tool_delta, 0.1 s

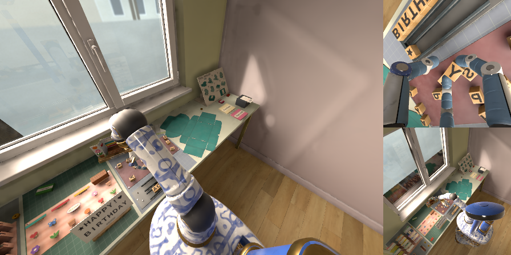R -267 708 407, 41 90 -15, -84 43 33, 32, tips 0 -23 147, 22 12 147, -22 12 147. Base. Head -46 44. Camera 1537, 0 69 72, 100 0 0

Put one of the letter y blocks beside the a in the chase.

R537478510501526552485i496499499m504499499 B500500500
